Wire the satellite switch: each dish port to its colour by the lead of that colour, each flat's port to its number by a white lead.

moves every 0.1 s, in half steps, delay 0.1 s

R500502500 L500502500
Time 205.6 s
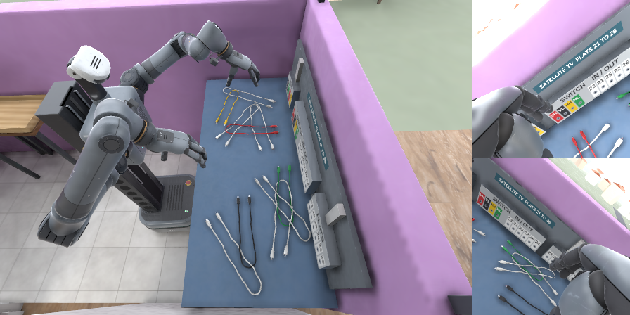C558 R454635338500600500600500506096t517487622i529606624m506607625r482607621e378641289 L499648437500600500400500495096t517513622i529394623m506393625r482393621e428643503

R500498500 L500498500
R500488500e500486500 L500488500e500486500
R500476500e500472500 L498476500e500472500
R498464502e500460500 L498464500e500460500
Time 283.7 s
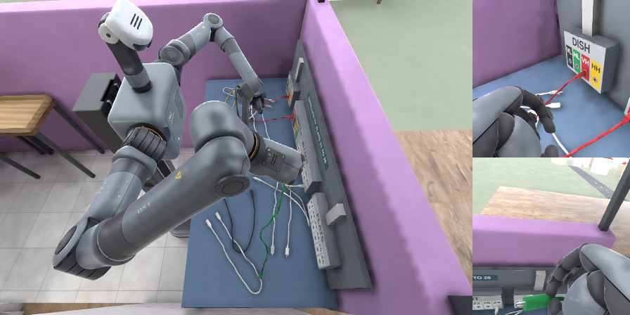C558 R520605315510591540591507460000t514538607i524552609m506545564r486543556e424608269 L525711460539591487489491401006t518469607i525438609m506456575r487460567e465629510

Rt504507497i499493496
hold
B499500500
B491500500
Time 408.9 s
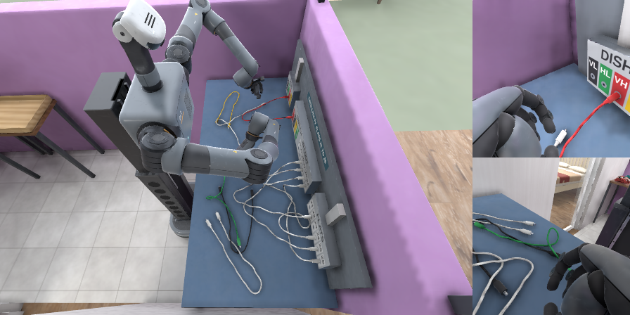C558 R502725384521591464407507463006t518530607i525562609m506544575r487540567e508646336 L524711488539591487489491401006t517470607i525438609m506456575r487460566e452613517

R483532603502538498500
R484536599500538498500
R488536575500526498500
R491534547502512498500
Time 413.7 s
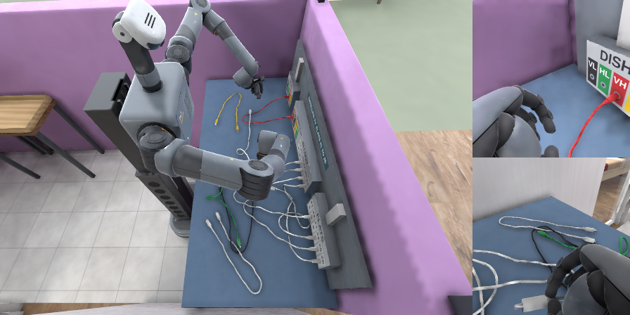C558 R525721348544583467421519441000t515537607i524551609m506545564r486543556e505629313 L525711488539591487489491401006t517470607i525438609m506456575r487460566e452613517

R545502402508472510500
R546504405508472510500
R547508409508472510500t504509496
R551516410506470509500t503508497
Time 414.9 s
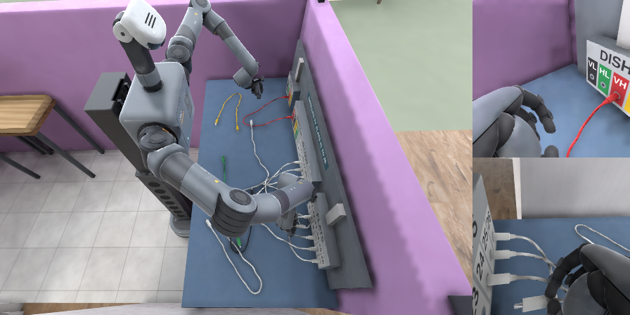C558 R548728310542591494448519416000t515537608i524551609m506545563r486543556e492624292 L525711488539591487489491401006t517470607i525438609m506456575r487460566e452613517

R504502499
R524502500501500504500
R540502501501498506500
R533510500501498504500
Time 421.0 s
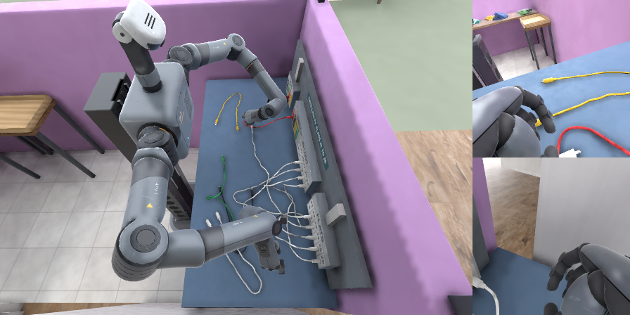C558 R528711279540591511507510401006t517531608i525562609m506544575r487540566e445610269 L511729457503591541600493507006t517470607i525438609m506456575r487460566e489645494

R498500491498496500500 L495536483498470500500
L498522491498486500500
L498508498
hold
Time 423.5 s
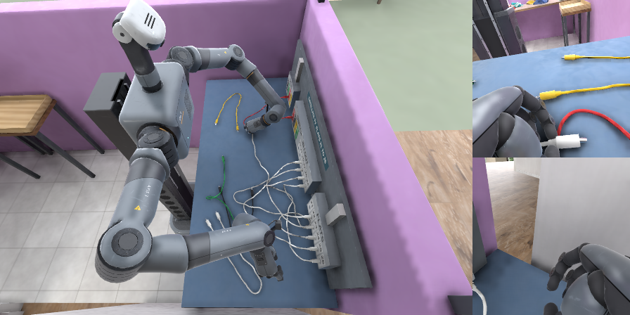C558 R526711276539591513513508401006t517531608i525562609m506544575r487540566e440610269 L511745456494591541595493530002t518470607i524447610m506456575r487460566e489655491

Lt501486495i499512492m500500497r500500497
Lt502482493i499515490
Lm500500497r500500497
Li499513491m500500497r500500497
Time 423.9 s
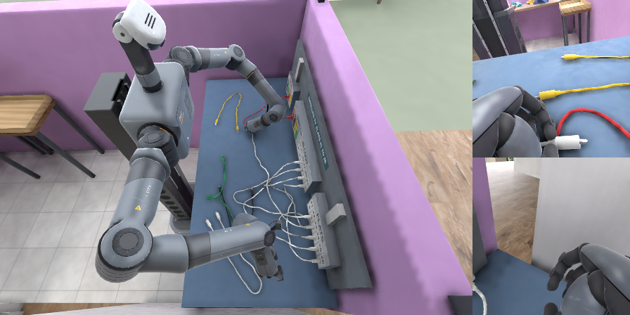C558 R526711276539591513513508401006t517531608i525562609m506544575r487540566e440610269 L512745457494591541595492531000t518467607i524449609m506456572r487460564e489655491

Lm500500497r500500497
Lm500500497r500500497
L496504499t502484493i499514490m500500497r500500497
L496498499
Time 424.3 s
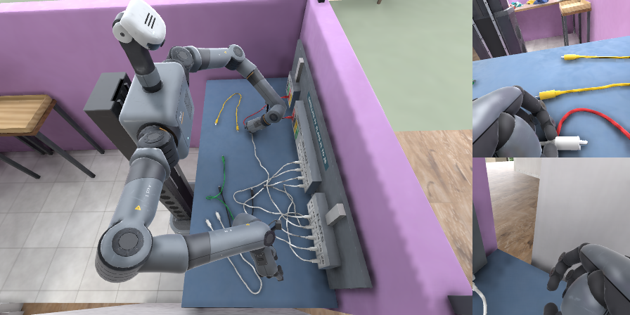C558 R526711276539591513513508401006t517531608i525562609m506544575r487540566e440610269 L512745457494591541595492531000t517467607i524450609m506456568r487460560e489655491

L496488499m500500497r500499498
L498474500
L500464500
L500464500t505485494i499514490m500499498r500499499
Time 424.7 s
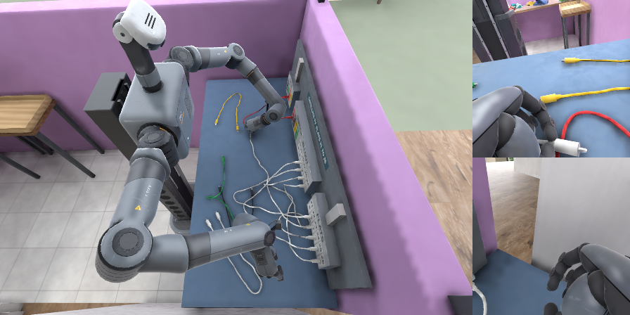C558 R526711276539591513513508401006t517531608i525562609m506544575r487540566e440610269 L511742456494591541595493530000t514464606i524450609m506456565r487459558e488653492

L500470500
L500484500
hold
Lt506485493i499515489r500499500
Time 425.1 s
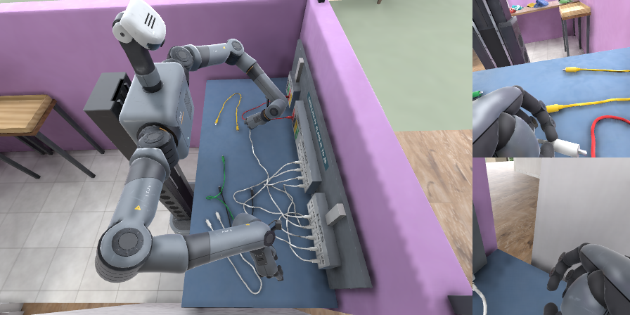C558 R526711276539591513513508401006t517531608i525562609m506544575r487540566e440610269 L511735456494591541595493530000t514464607i524450609m506455563r487458557e488650494

hold
L500498500
L505484493500502500500
L512466482500508500500
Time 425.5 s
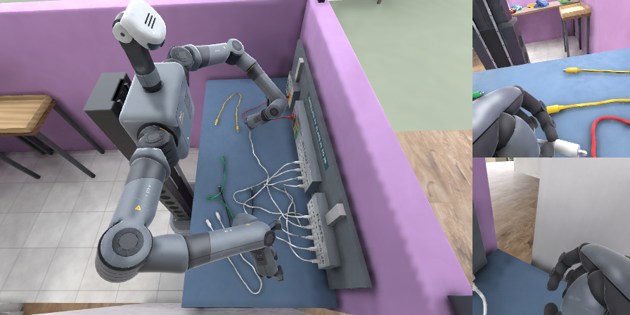C558 R526711276539591513513508401006t517531608i525562609m506544575r487540566e440610269 L511734456494591541595493530000t514463607i524450609m506455563r486457557e488650494

L524456456499532494500e529472475
L537454432496554489500
L546460415496566487500
L549472413494570487500
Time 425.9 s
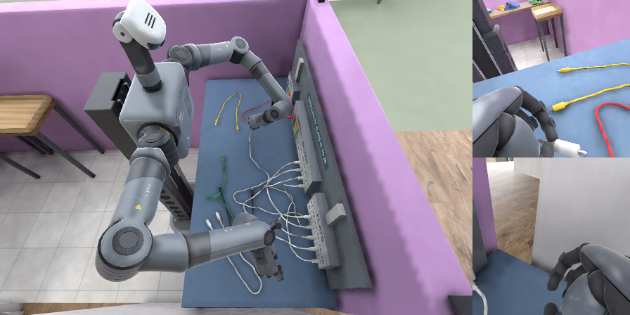C558 R526711276539591512513508401006t517531608i525562609m506544575r487540566e440610269 L518725445510592538599488503000t513463607i524450609m506455563r486457557e494645489

L553480414492570488500
L556486417490570488500
L558494417488572490500
L560502418487570492500
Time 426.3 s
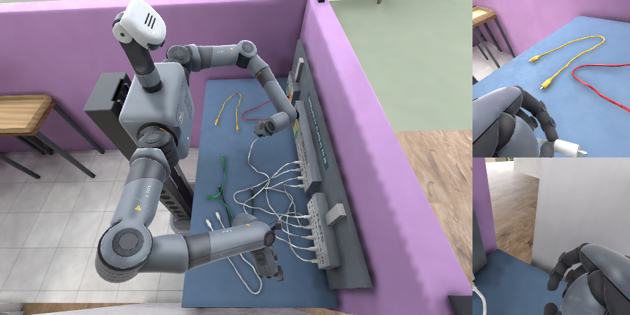C558 R526711276539591512513508401006t517531608i525562609m506544575r487540566e440610269 L531721426535592521586478454000t513463607i524450609m506455563r486457557e502641475

L566512421487568494500
L568522431487564494500
L557530454491542496500
L543532475494520499500
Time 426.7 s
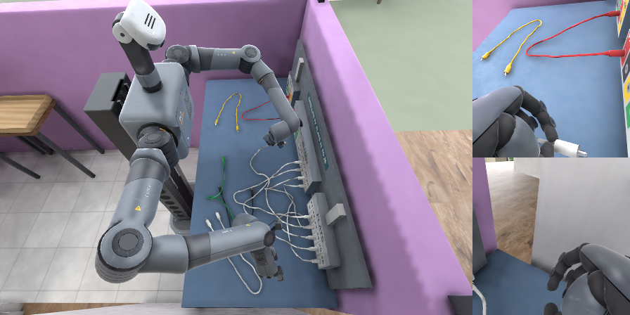C558 R526711275539591513513508401006t517531608i525562609m506544575r487540566e440610269 L545723409542591494554469421000t513463607i524450609m506455563r486457557e506640463

L524522490498508500500
hold
hold
hold
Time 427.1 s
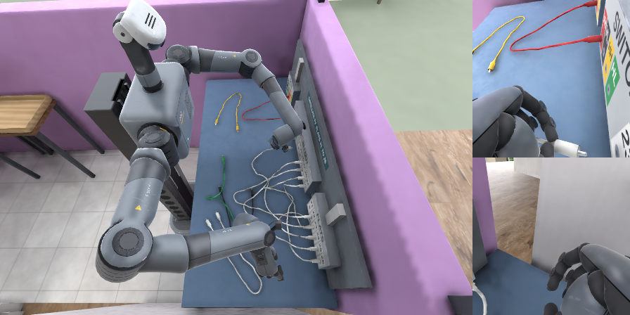C558 R526711276539591513513508401006t517531608i525562609m506544575r487540566e440610269 L549727407541590490549469419000t513463607i524450609m506455563r486457557e507642459

L524506502497486504500
L548510503499476508500
L538516503499482506500
L516520501
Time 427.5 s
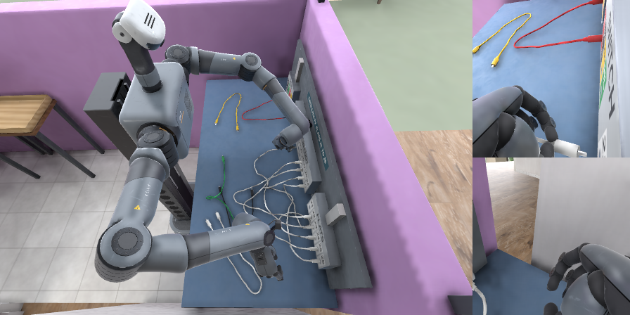C558 R526711276539591512513508401006t517531608i525562609m506544575r487540566e440610269 L555728407539592494559470425000t513463607i524450609m506455563r486457557e507644455

L502514500
R498500502 L498506500
hold
L500504500
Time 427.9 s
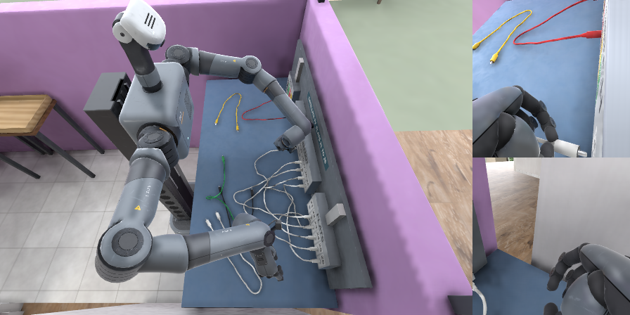C558 R526711276539591513513508401006t517531608i525562609m506544575r487540566e440610269 L556730407539592494560470426000t513463607i524450609m506455563r486457557e506646453

hold
hold
L504500501
L506500503
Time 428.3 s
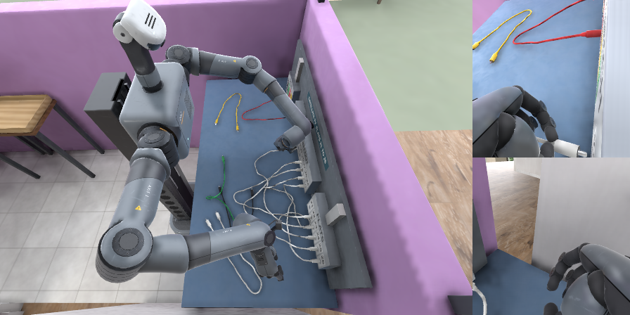C558 R526711276539591513513508401006t517531608i525562609m506544575r487540566e440610269 L556730407539592494560470426000t513463607i524450609m506455563r486457557e506646453

L508500501
L510502500
L510502500
L510500500
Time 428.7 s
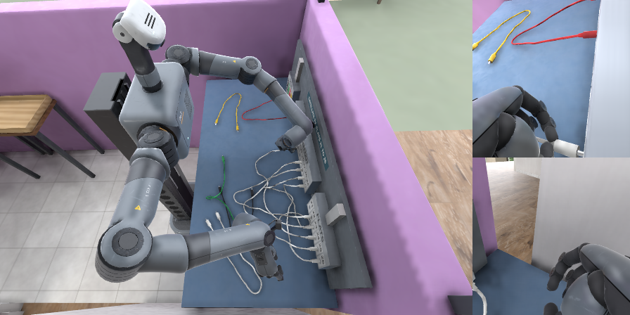C558 R526711276539591513513508401006t517531608i525562609m506544575r487540566e440610269 L558730407539592494560470426000t513463607i524450609m506455563r486457557e506646452

L508498499500500498500
L509498498501500496500
L509496498501498494500
L509496496
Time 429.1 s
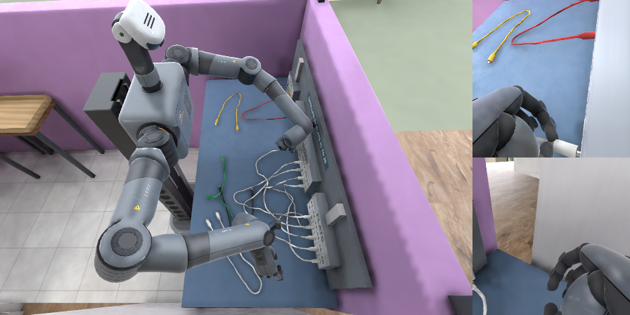C558 R526711276539591513513508401006t517531608i525562609m506544575r487540566e440610269 L558730407540591495559469426000t513462607i524450610m506455563r486457557e506646452

L511494496503500494500
L511494496503500494500
L511496498
hold
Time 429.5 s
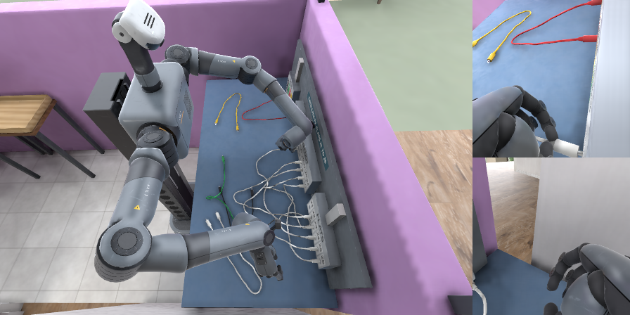C558 R526710276539591513513508401006t517531608i525562609m506544575r487540566e440610269 L559729407543590496559469426000t513462607i524449610m506455563r486457557e507645451

hold
hold
L513498494
L516496493
L520496491
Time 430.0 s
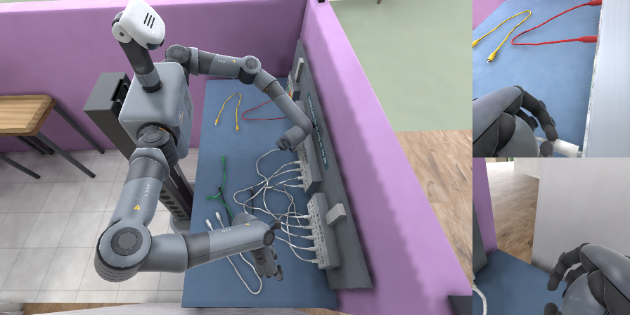C558 R526710276539591512513508401006t517531608i525562609m506544575r487540566e440610269 L559729407543590497559469426000t512462607i524449610m506455563r486457557e507645451

L522496492i499517487
L520498491
L520498493
L524498492
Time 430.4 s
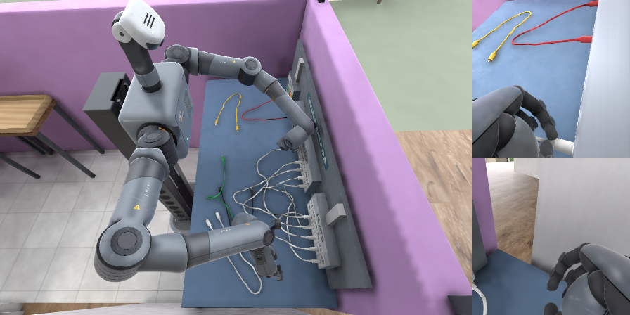C558 R525710276539591512513508401006t517531608i525562609m506544575r487540566e440610269 L560728406543590497560469426000t512461607i524448610m506455563r486457557e507645449

L526500493
L526498491
R505506497 L523500488
L512500492
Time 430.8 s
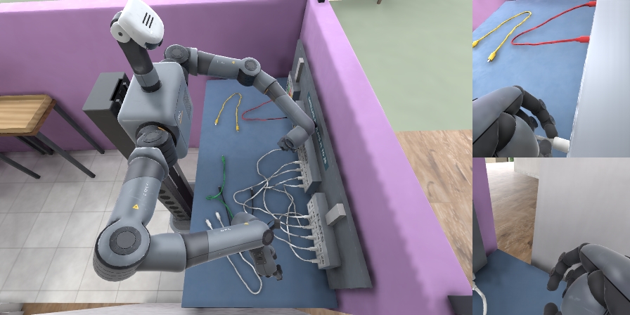C558 R525710276539591512513508401006t517531608i525562609m506544575r487540566e440610269 L561728406543590497560469426000t512458606i524446611m506455563r486457557e507645448

L501500496
L494500499
R504504499 L488500500
L488500498
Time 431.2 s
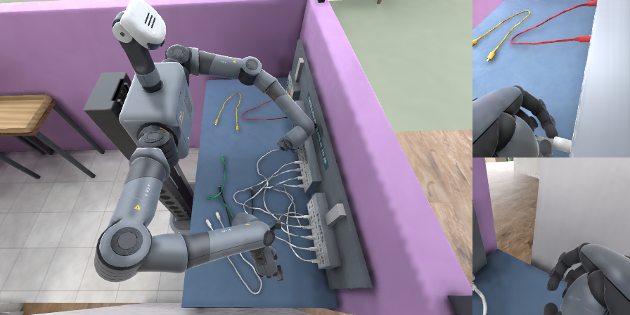C558 R526711276539591512513508401006t517531608i525562609m506544575r487540566e439610269 L561728406544590497559468426000t512460606i524447611m506455563r486457557e507645450

R498502500
hold
R498502500 L492500497
L494500497
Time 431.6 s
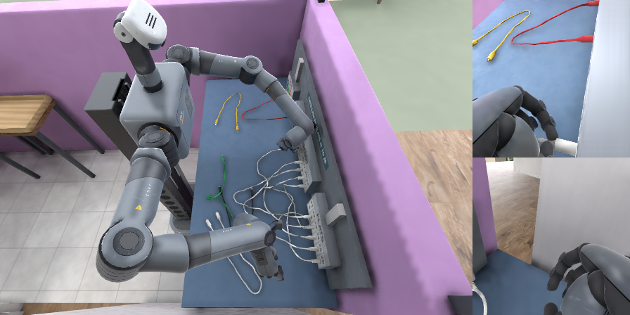C558 R526711276539591512513508401006t517531608i525562609m506544575r487540566e440610269 L560728406544590496559468426000t513462607i524449611m506455563r486457557e507644451

L496500497t506492495i500510491m500501503r500501502
R496500499 L499500496t505504499i501495496m500502507r500501505
L499498496t504512501i501484498m500499508r500502509
L496492497t504514502i502483500m500500509r500502507
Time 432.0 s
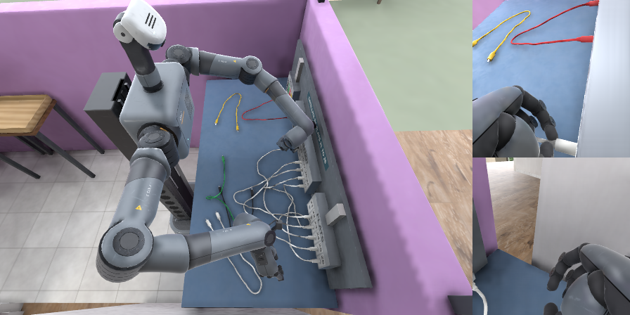C558 R526711276539591512513508401006t517531608i525562609m506544575r487540566e440610269 L560728406543590496559469426000t514463607i524448609m506456566r487458559e507645451

L486478501t502511501r500501505
L469466504500498500500t500505500i500496501
L442466516502492502500t500500499
L417476529503486505500i500501500
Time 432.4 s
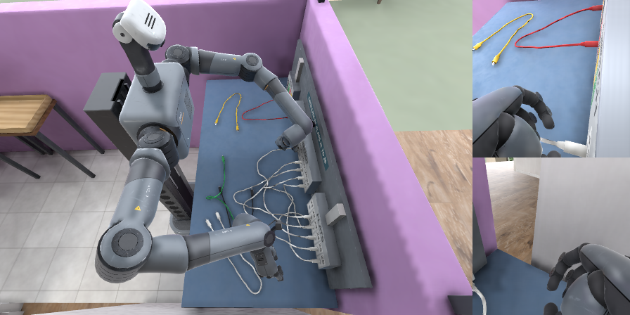C558 R526711276539591513513508401006t517531608i525562609m506544575r487540566e439610269 L557723406544590497559468426016t518477608i526431609m506456575r487460567e507642454

L403488539503480507500t500499500
L403496543504476509500
L406500544504474509500
L408504546504474511500
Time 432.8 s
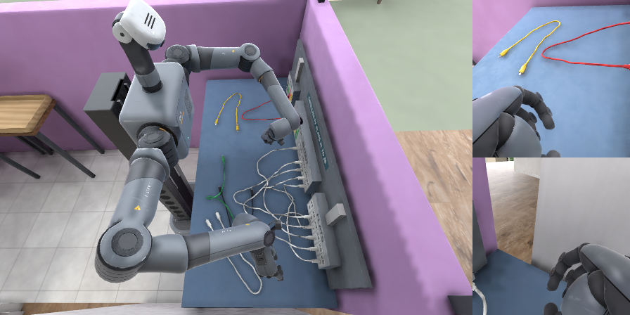C558 R526711276539591513513508401006t517531608i525562609m506544575r487540566e440610269 L537719414541591504570472434015t518476608i526432609m506456575r487460567e505639466

L408506546502474511500
L408508546502474511500
L408508548504474511500
L407510550504472511500
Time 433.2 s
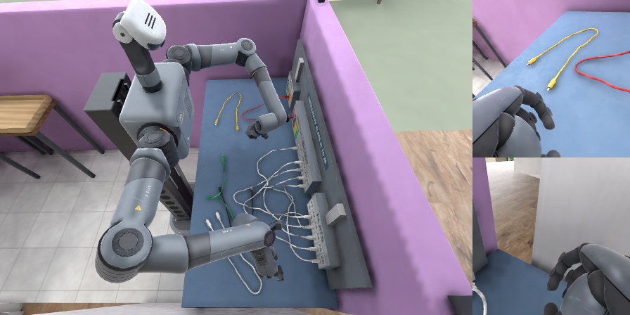C558 R526711276539591513513508401006t517531608i525562609m506544575r487540566e440610269 L518720424533593512582478448015t518476608i526432609m506456575r487460567e501640478

L408512548502472511500
L410514548500472510500
L412514549500474510500
L411514551500474510500
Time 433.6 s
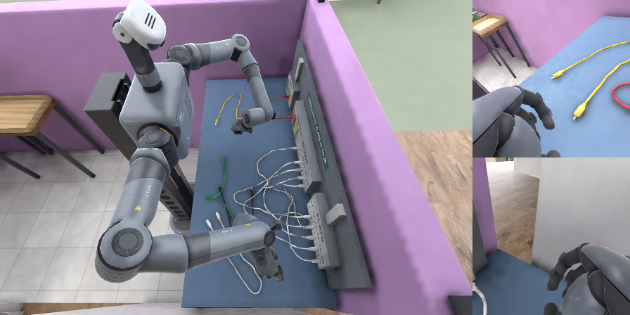C558 R526711276539591513513508401006t517531608i525562609m506544575r487540566e440610269 L498722434524595519592484465015t518476608i526432609m506456575r487460567e493642490

L409516550500472510500
L410518548500472512500
L412520549498472512500
L416524549498472510500
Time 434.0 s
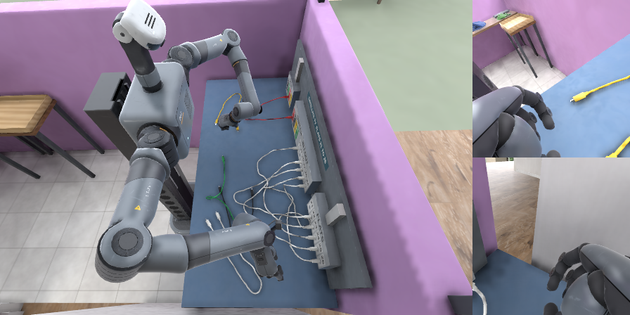C558 R526711276539591513513508401006t517531608i525562609m506544575r487540566e440610269 L478725445512597523598491485015t518476608i526432609m506456575r487460567e482642503

L416528549498472510500
L420532546496474509500
L439534535497480508500
L461534523499490504500
